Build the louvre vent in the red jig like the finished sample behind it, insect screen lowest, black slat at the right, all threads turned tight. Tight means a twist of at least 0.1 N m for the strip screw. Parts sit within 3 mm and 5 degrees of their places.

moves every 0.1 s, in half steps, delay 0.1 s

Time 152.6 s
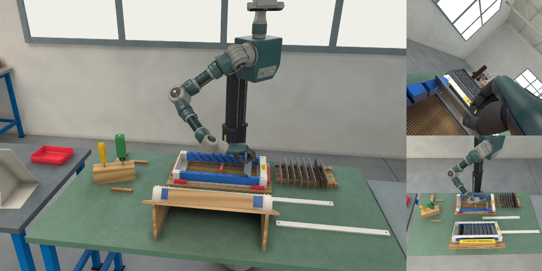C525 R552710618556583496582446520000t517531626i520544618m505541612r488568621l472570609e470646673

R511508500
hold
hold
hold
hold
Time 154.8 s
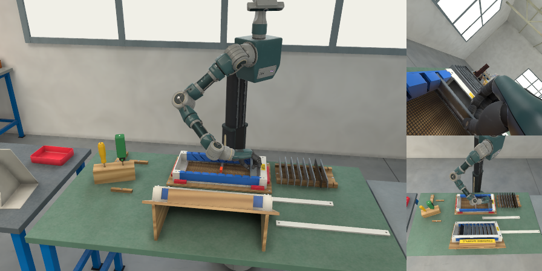C525 R559717617556583496582446520014t515522625i519554622m504548618r488568621l472570609e474652670

Rt498498499i501505502m500510505
Rt499504500i502501502m500507505
Rt500507500
Rt500505500i501498500
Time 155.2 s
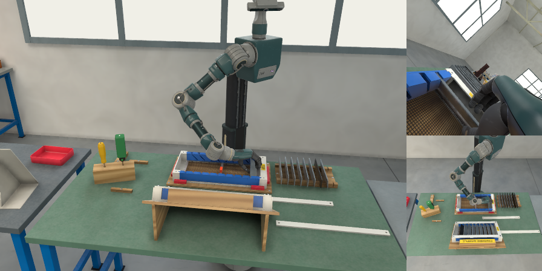C525 R559717617556583496582446520027t513518624i520561626m503559625r488568621l472570609e474652670

Rt500503500m501500500
hold
hold
R489488504e494496507
R479474506e485484512
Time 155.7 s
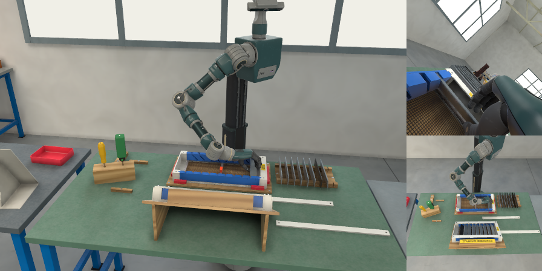C525 R558716617556583496582446520022t513522624i521559625m504560626r488568621l472570609e474651671

R473460508e476472511
R477452507e475468507
R484456504e479472506
R493466503e486480503
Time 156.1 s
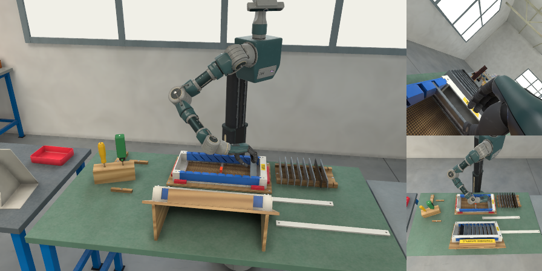C525 R553707618556583496582446520022t513522624i521559625m504560626r488568621l472570609e469645673

R499482503e494492500
Re499498498
hold
hold
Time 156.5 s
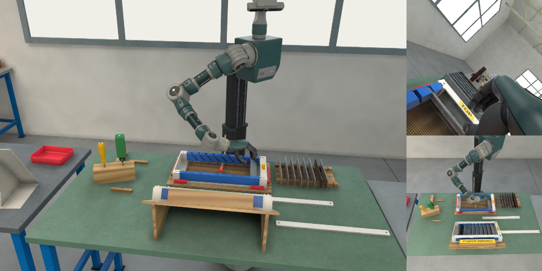C525 R553705618556583496582446520022t513522624i521559625m504560626r488568621l472570609e468644673

B500501500
B497508500
B491521499
B485536499
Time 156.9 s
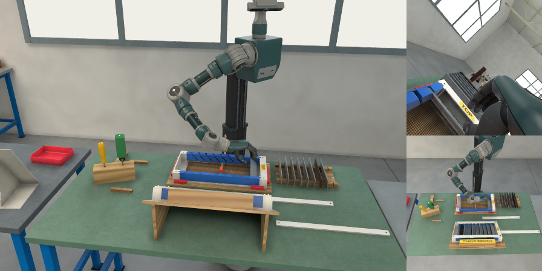C525 R554705620556583497581445520022t513522624i521559625m504560626r488568621l472570609e470644676

B480548499
B478555499
B477556499
B479551499
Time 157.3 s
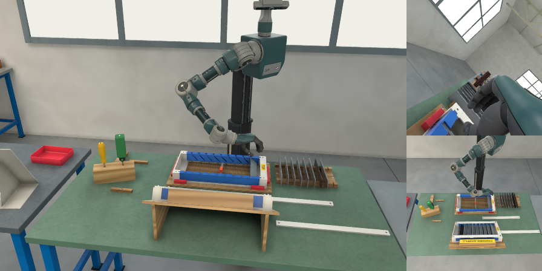C525 R566705641556583496582446520022t513522624i521559625m504560626r488568621l472570609e481644696

B483541500
B489527500
B495512500
hold
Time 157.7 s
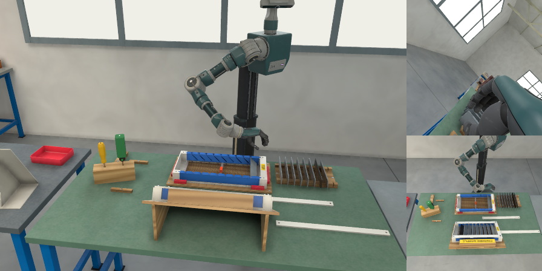C525 R573705653556583496582446520022t513522624i521559625m504560626r488568621l472570609e489644708

hold
hold
hold
hold
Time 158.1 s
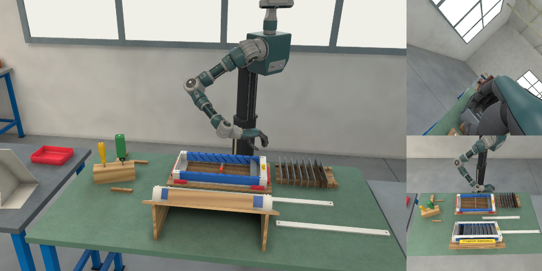C525 R572705651556583496582446520022t513522624i521559625m504560626r488568621l472570609e488644708

hold
hold
hold
hold
hold
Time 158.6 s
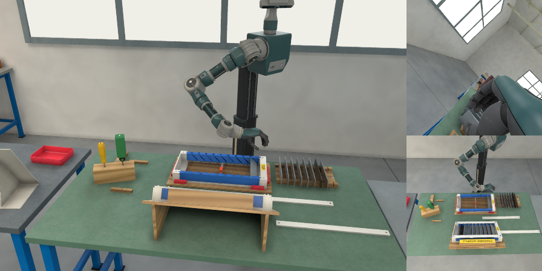C525 R572705652556583496582446520022t513522624i521559625m504560626r488568621l472570609e488644708

R528496489502504510500
R557494475503508520500
R585490458504510528500
R599490450504512535500
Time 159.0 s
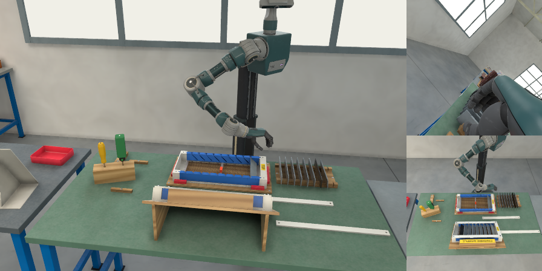C525 R581705647546589496588455515022t513522624i521559625m504560626r488568621l472570609e488641697

R601488449504512535500e533462360
R595488452504512533500e553496390
R598488453504512533500e576548429
R603486451503514535500e602584447
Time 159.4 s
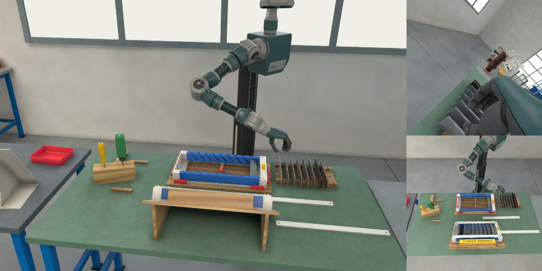C525 R601703637522597497597478507022t513522624i521559625m504560626r488568621l472570609e499640673

R606488447503516537500e623584446
R607490443503516537500
R607488443503516537500
R607488445503516537500
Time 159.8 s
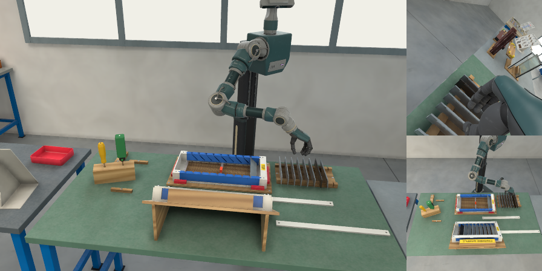C525 R621702625496600500600504496022t513522624i521559625m504560626r488568621l472570609e527654661

R606488445503514537500
R603490449503512535500
R586490457502510529500
R565492469502508523500
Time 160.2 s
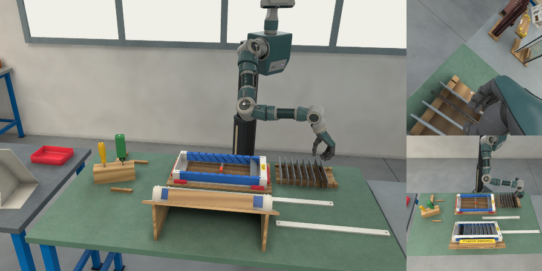C525 R641700615471596505595529488022t513522624i521559625m504560626r488568621l472570609e559653651

R536494482500506513500
hold
hold
hold
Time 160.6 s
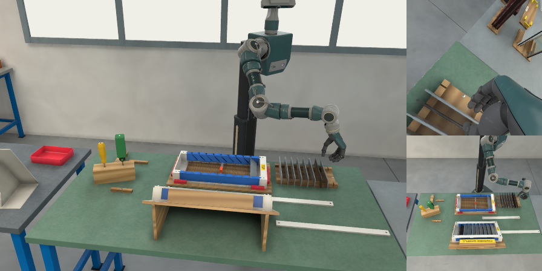C525 R646699612466594506593534486022t513522624i521559625m504560626r488568621l472570609e567650649

R503518503
R506540504
R507562506
R504568505
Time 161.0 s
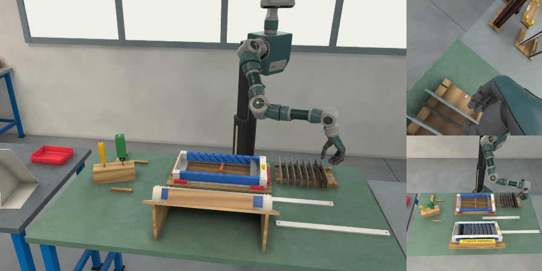C525 R646706613466594506593534486022t513522624i521559625m504560626r488568621l472570609e569652651

R503562503
R501550504
R501538502
R500530504498498501500
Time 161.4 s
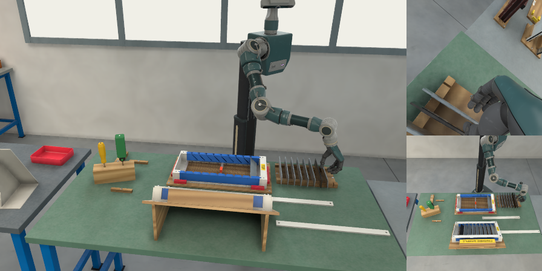C525 R647718613466594506593534486022t513522624i521559625m504560626r488568621l472570609e571655654

R501516504
hold
hold
hold
R499498503
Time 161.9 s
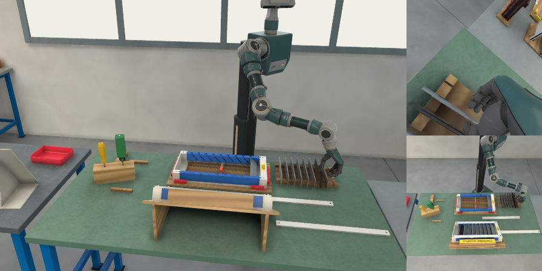C525 R647720613466594505593535486022t513522624i521559625m504560626r488568621l472570609e572655654

hold
R499498503
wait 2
R500498504t501512500i500487495m500487493
hold
Ri500488495m501488493
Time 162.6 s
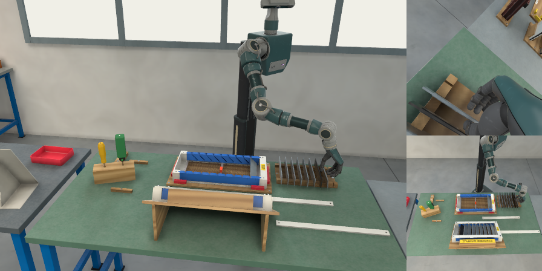C525 R646720613466594505593535486004t514531624i521549622m504549620r488568621l472570609e571655654

Ri499493496m501493494
Rt500505500i499492495m501493494
Rt501508499i499492495m500491493
Rt502512498m501490492
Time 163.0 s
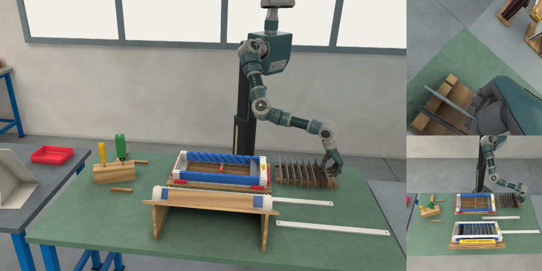C525 R647720613466594505593535486000t514529626i520544618m504545616r488568621l472570609e571655654

Rt502516496m501490491
Rt503520494m500490491
Rt503523492m500490491
hold
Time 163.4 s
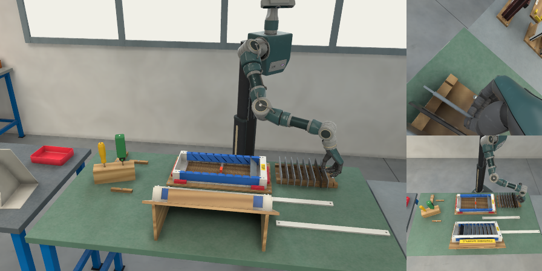C525 R647720613466594505593534486000t515530625i519543618m505544614r488568621l472570609e571655654

R499498503
R499494503t500506498
R499474503t501509498
R497448503t501513497m500491493
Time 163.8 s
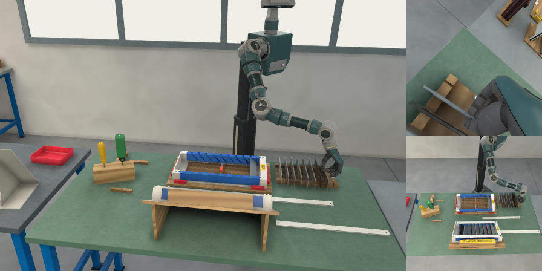C525 R646718613466594505593535486000t514528625i519542617m505542613r488568621l472570609e571655654

R489422504499502498500t502519495m500495496
R472412506498500494500t503524493m500497497
R439434508495498487500t503526492
R406466512495498481500
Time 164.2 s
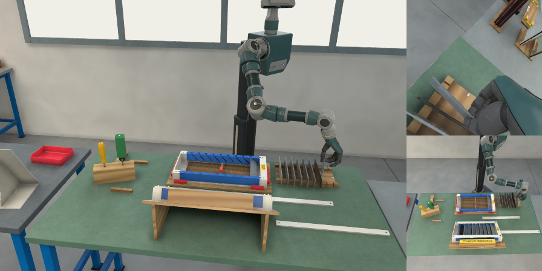C525 R641703613470596503594530486000t516532625i518544619m505543613r488568621l472570609e560653651

R385488513493496477500
R383492512492496473500t498502499
R385496513492496473500t498503498m500495496
R387498512493496475500t498505498m500496497
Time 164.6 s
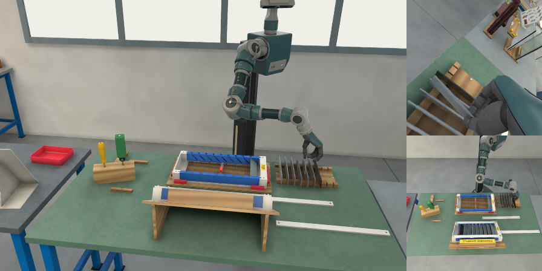C525 R617701615488599497599511487000t515529625i519543618m505542612r488568621l472570609e529652658

R387498512493496475500t499511497m500498498
R387498512495496474500t500516496
R385498513493496475500t501521495
R387500512493496475500
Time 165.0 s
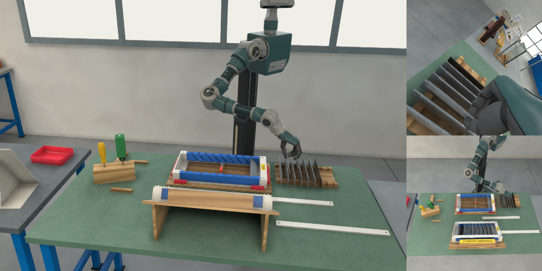C525 R595701616507599491599492490000t515531625i519543618m505543612r488568621l472570609e503640668

R389500512493496475500e422448561
R392500508493496477500t499505499e445488581
R390502509493496477500t499507498e464526597
R387504512493496477500t500509497m500497497e481546603
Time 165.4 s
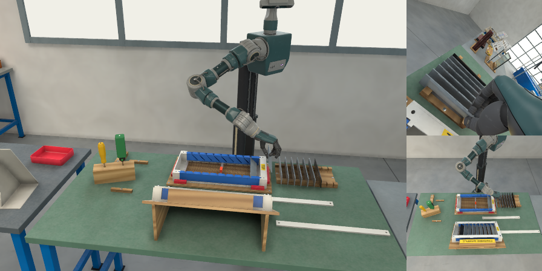C525 R573700617524596486596475494000t515530625i519544618m505543612r488568621l472570609e490635684

R385508513493496475500t500513495
R385510513493496475500t501516494
R388516514493496475500t501518494
R394516514493496475500
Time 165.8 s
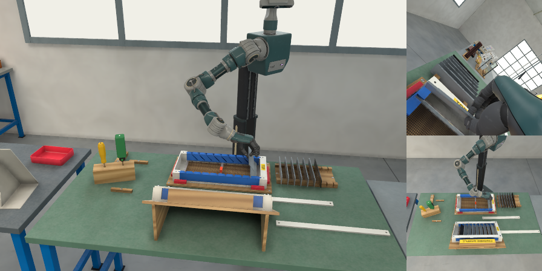C525 R549701619541589481591458498000t515531624i519544618m505544612r488568621l472570609e489644700

R418516514495496481500
R442512511497496486500
R473506508
R491504505501498497500
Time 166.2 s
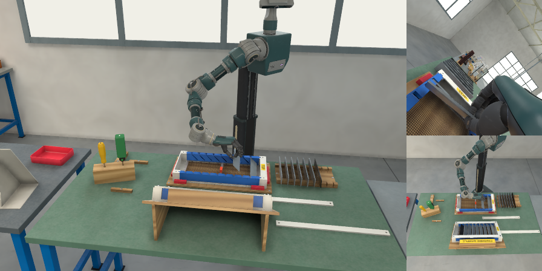C525 R536703620551583478585448501000t515531624i519544618m505544612r488568621l472570609e491647703

R502502506502500499500
R503500503
hold
R507504502504504500500
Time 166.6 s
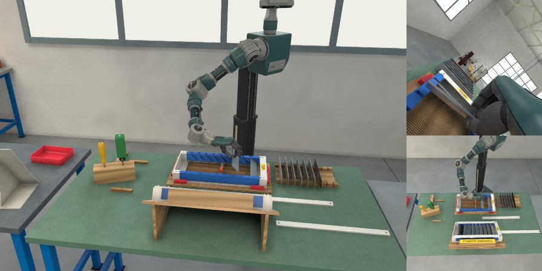C525 R536703620551583479585448501000t515531624i519544618m505544612r488568621l472570609e491647703

R513508500506508500500
R515510501506510500500
R515508499504510499500
R511506500504506499500
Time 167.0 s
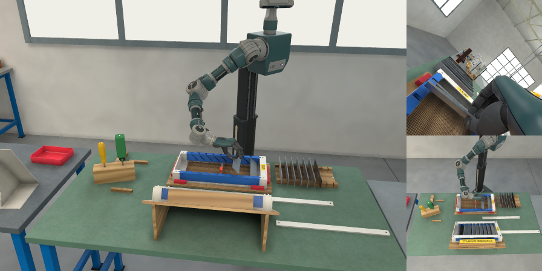C525 R539706620551584479585447494000t515531624i519544618m505544612r488568621l472570609e492648704

R511506500
R509506501
R507508502
R508506504
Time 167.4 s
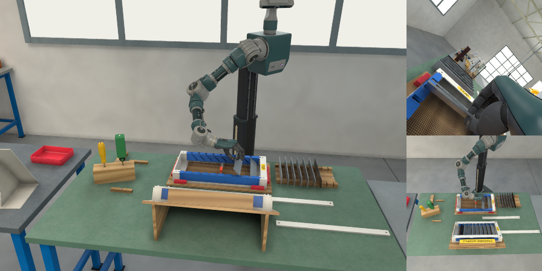C525 R540707620551584479584447492000t515531624i519544618m505544612r488568621l472570609e493649703

R508506505500498500500
R510504503503496501500
R506504500504496500500
R508506499504496500500
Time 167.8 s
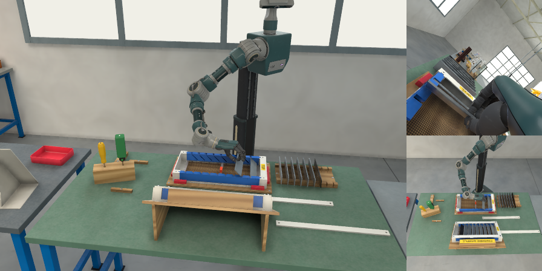C525 R541708620551584482585447493000t515531624i519544618m505544612r488568621l472570609e493650702

R508506499504494499500
R512510498504496499500
R514512497
R511508500503500501500
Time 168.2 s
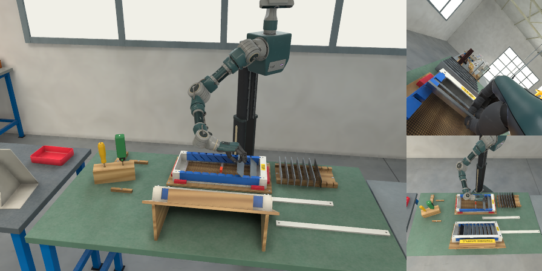C525 R543711619552584485584447494000t515531624i519544618m505544612r488568621l472570609e495651699

hold
hold
hold
hold
hold
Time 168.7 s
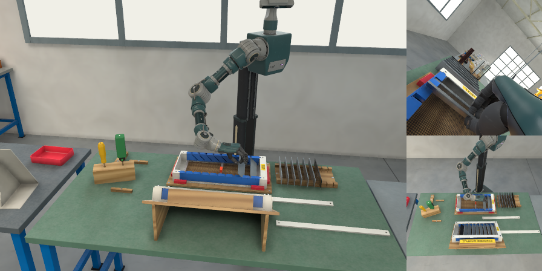C525 R544711620552584486585447494000t515531624i519544618m505544612r488568621l472570609e495651698

R503498501
hold
hold
R503500501
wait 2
R509506501
R519514499
